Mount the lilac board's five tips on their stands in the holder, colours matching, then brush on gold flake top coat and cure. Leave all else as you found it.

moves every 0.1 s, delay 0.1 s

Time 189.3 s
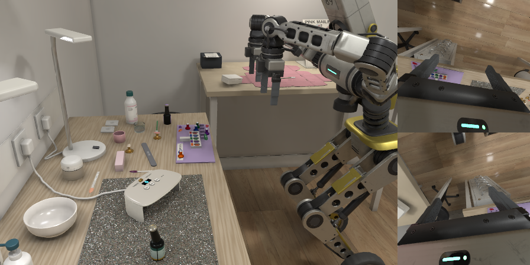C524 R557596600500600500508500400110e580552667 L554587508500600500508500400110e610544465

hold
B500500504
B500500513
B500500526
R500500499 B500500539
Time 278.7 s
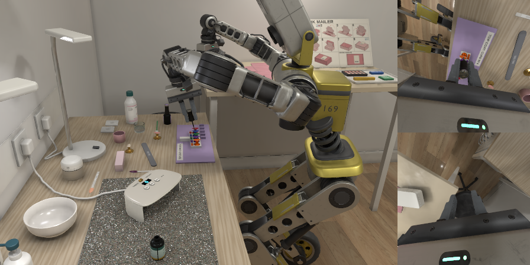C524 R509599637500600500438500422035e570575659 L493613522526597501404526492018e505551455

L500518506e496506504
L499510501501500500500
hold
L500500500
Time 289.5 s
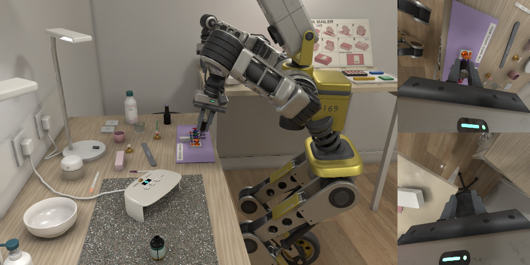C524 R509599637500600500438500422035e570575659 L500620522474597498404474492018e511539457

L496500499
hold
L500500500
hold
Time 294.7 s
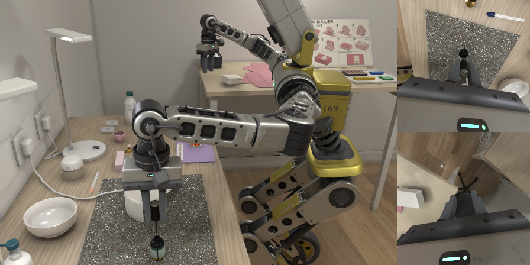C524 R509599637500600500438500422035e570575659 L476612391500600500400500492018e545571407

L500503500
L500506500
L500508500
L500507500
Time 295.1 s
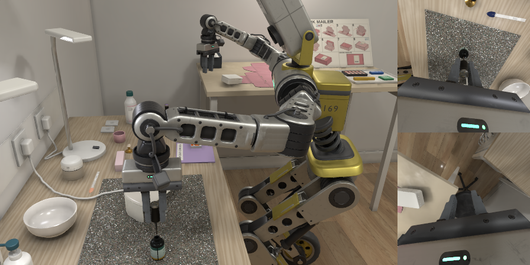C524 R509599637500600500438500422035e570575659 L476613391500600499400500492018e545572407

L500506500
L500505500
hold
hold
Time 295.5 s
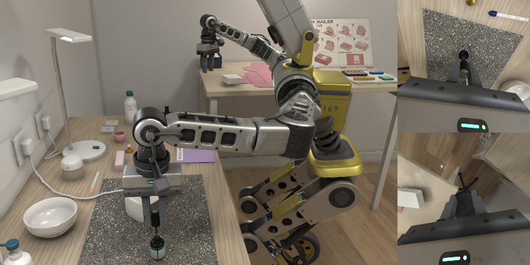C524 R509599637500600500438500422035e570575659 L476616391500600500400500492018e545572407

hold
L500505500
L500511500
L500515499
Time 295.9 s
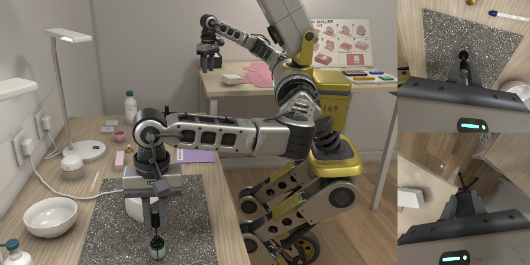C524 R509599637500600500438500422035e570575659 L476617391500600499400500492018e545573407

L500516500
L499513500
L498508499
L499504498
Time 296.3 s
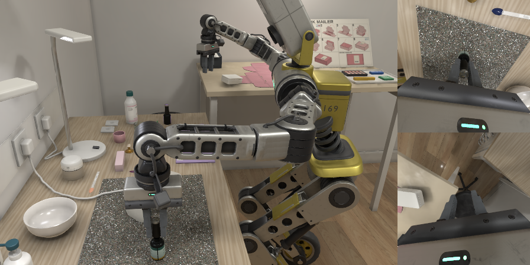C524 R509599637500600500438500422035e570575659 L475623391500600499400500492018e545574407

L502501498
L503500500
L503500503
L500500503
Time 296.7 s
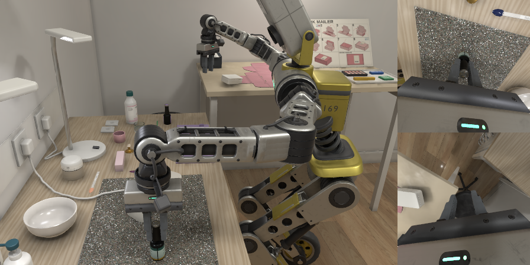C524 R509599637500600500438500422035e570575659 L476624391500600499400500492018e546575406

L498499503
L498497501
L500495498
L500491498
